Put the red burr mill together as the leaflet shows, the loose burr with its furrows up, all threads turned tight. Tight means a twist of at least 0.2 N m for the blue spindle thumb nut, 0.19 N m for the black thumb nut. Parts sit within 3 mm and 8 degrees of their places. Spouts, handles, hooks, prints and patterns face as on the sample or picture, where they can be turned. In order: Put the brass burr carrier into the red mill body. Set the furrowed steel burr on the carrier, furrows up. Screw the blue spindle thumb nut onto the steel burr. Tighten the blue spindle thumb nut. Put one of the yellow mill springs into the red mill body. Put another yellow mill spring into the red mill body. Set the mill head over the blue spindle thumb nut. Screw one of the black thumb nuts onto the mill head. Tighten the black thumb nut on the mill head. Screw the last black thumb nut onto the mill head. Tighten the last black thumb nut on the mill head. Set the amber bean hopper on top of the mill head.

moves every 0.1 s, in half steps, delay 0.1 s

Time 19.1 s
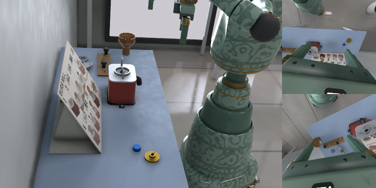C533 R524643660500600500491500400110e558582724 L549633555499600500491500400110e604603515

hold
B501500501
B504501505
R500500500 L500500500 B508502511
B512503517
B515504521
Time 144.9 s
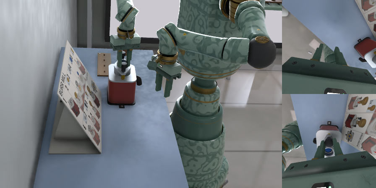C533 R498682581500600501404500474025e494609651 L534677528500600500439500580037e599615495

R498498496499620502500
R498498496499618502500
R498498496499618502500
R497498498499618502500e499526506
R497498498499618502500
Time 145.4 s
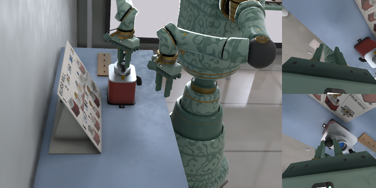C533 R498682581501600501430500572025e494613651 L534677528500600500439500580037e599615495

R497498498499618502500
R497498498499618502500
R497498498499620502500
R497498498499620502500
R498498496499618502500
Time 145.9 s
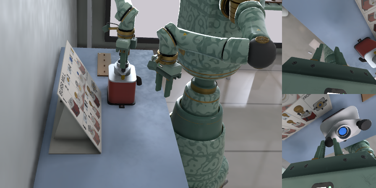C533 R498682581501600500529500596025e494620653 L534677528500600500439500580037e599615495

R498498496500618500500
R498498496500618500500e509534501
R499498497500618500500
R499498497498620499500
R498498496497612501510
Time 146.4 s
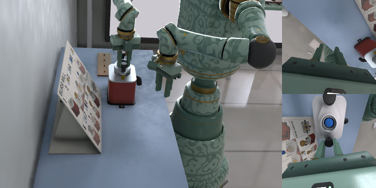C533 R498682581500600501598500522025e495627653 L534677528500600500439500580037e599615495

R498498496497572501509
R501498498498528499500
hold
R502498501500492500500
R500500500500450500500
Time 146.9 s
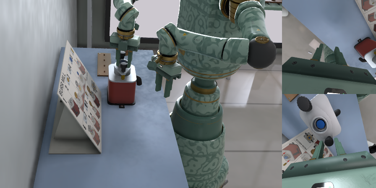C533 R498682581500600500598500481034e496631653 L534677528500600500439500580037e599615495

R500500500500404500500
R500498500500382500500
R500498500500378500500
R500500500500376500500
R500500500500376500500
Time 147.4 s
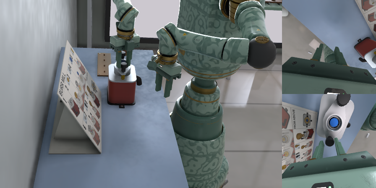C533 R498682580500600500577500564034e495625653 L534677528500600500439500580037e599615495

R499498502500378500500
R502498501500378500500
R502498501500376500500
R502498501500376500500e498482499
R500498500499376502500
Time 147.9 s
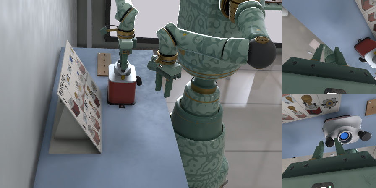C533 R498682580500600500465500594034e494616652 L534677528500600500439500580037e599615495

R502500501500378500500
R502498501500378500500
R502498501500376500500
R500498500500376500500
R500500500500376500500
